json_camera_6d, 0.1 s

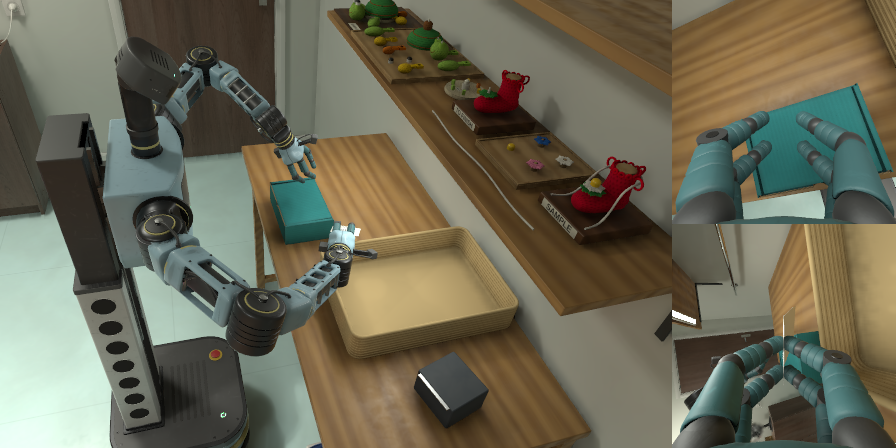R 21 25 1368, 9 -34 93, -10 93 35, 0, tips 19 -6 130, 19 6 130, -19 5 130, -19 -6 130. L -88 -160 1581, 41 57 71, 0 78 -63, 27, tips 19 20 131, 19 -23 131, -19 -22 131, -19 23 131. Base. Camera 1070, 7 -76 -64
{"right": {"position": [0.021, 0.025, 1.368], "rotation": [0.991, 0.125, -0.053, -0.098, 0.931, 0.352], "gripper": 0.000, "thumb": [0.019, -0.006, 0.130], "index": [0.019, 0.006, 0.130], "middle": [-0.019, 0.005, 0.130], "ring": [-0.019, -0.006, 0.130]}, "left": {"position": [-0.088, -0.160, 1.581], "rotation": [0.910, -0.262, -0.322, 0.003, 0.780, -0.626], "gripper": 0.027, "thumb": [0.019, 0.020, 0.131], "index": [0.019, -0.023, 0.131], "middle": [-0.019, -0.022, 0.131], "ring": [-0.019, 0.023, 0.131]}, "base": [0.000, 0.000, 0.000]}

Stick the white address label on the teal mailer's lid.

{"right": {"position": [-0.013, -0.019, 1.417], "rotation": [0.998, 0.047, 0.041, -0.059, 0.934, 0.353], "gripper": 0.000, "thumb": [0.019, 0.005, 0.124], "index": [0.019, -0.011, 0.121], "middle": [-0.019, -0.011, 0.121], "ring": [-0.019, 0.011, 0.121]}, "left": {"position": [-0.106, -0.179, 1.606], "rotation": [0.900, -0.408, -0.155, 0.196, 0.695, -0.692], "gripper": 0.017, "thumb": [0.019, 0.014, 0.131], "index": [0.019, -0.018, 0.131], "middle": [-0.019, -0.017, 0.131], "ring": [-0.019, 0.018, 0.131]}, "base": [0.000, 0.000, 0.000]}
